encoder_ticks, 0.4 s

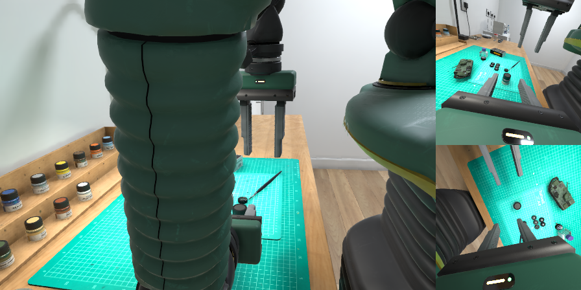R joints -29 14 -1 131 0 35 123, 346 -49 163, 0 0 -100, 99 -11 0, 46. L joints 35 65 14 115 60 63 8, 388 69 92, 3 -96 -27, -100 -3 0, 54. Torso joints 624. Camera 299 510 358, 22 -92 -31, -97 -22 -5
1724,2209,2034,3533,2053,2446,3451,46,2445,2784,2211,3351,2730,2769,2140,54,624

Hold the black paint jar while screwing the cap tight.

done
